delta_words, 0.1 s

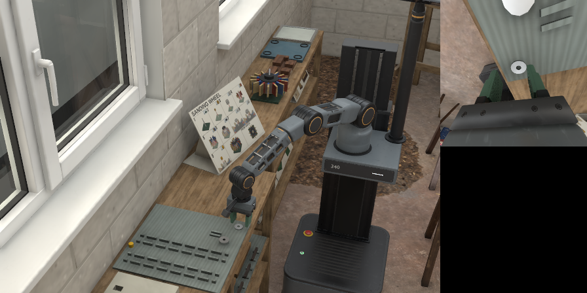R 78 1387 1711, 0 100 -1, -91 0 41, 48. Base. Camera 1437, 0 53 85, 100 0 0

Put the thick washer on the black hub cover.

R left 4 down 10 away 4 B500500500
